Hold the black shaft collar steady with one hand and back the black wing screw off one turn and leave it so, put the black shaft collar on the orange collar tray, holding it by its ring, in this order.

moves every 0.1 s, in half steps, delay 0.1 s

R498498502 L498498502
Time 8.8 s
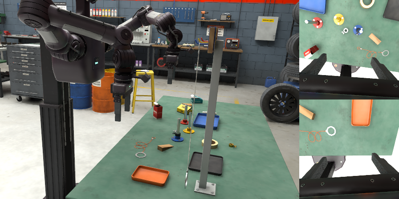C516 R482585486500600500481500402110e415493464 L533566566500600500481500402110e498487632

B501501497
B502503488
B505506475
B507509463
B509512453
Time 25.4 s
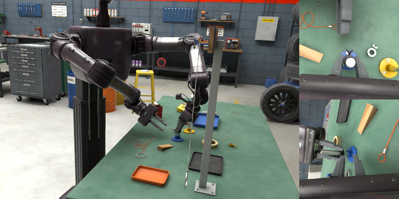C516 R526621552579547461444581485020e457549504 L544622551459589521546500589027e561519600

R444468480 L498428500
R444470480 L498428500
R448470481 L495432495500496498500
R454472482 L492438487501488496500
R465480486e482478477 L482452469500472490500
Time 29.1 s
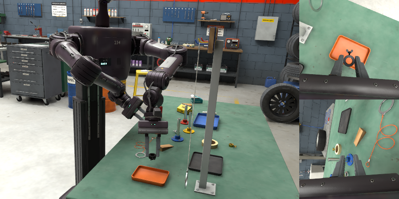C516 R509612546579547461444582485020e446544493 L513618468503589454400500495027e538534566

hold
L499508494
L498520488
L496536487
L498546486500500500500
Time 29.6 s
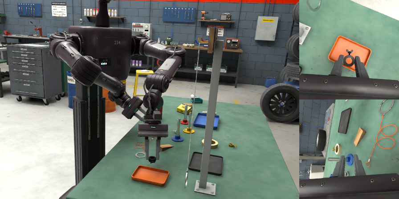C516 R509612546579547461444582485020e446544493 L512624465503589455400500495027e535537564

L498546490
L500542498
L498532502
L498520502
L498510502
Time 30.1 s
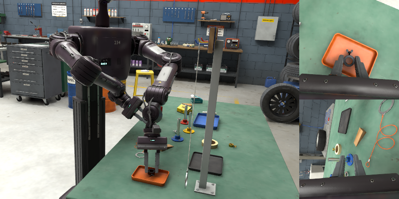C516 R509612546579547461444582485020e446544493 L512634464502589455400500495027e531544562

L498504502
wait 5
L499500504
hold
hold
hold
L498500502500500500515
hold
hold
hold
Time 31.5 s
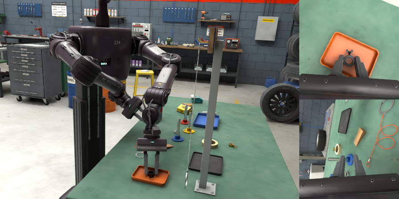C516 R509612546579547461444582485020e446544493 L512634464502589454400500495027e531544562

hold
hold
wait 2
L499494504
L499488508
L500474512e510482500
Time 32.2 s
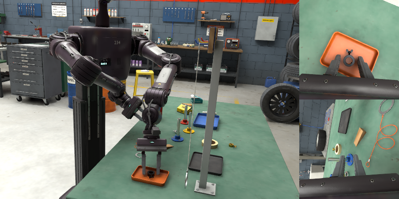C516 R509612546579547461444582485020e446544493 L512633465502589454400500495042e532544563

L499458518
L500442524
L499428527
L497422529
L497424527e526458518
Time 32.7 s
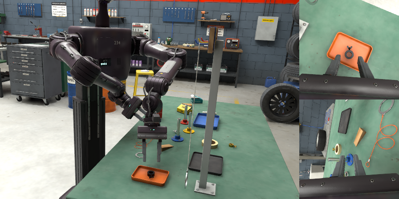C516 R509612546579547461444582485020e446544492 L512617471503589454400500495042e541534568

L498438521
L499456514
L498476511
L499490504
hold
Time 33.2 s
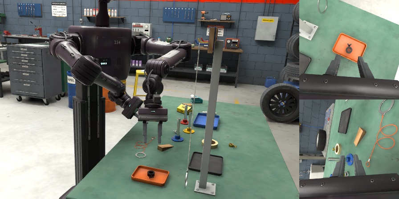C516 R509612546579547461444582485020e446544493 L512607474502589454400500495042e544529570

hold
hold
L498498502
hold
hold
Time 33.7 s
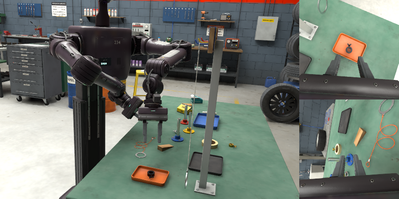C516 R509612546579547461444582485020e446544493 L512607474502589454400500495042e544529570

hold
hold
hold
hold
hold
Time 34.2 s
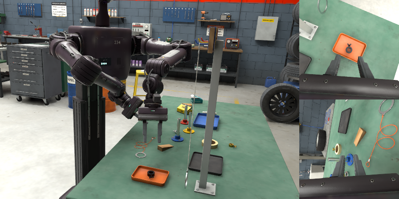C516 R509612546579547461444582485020e446544493 L512607474502589454400500495042e544529570

done
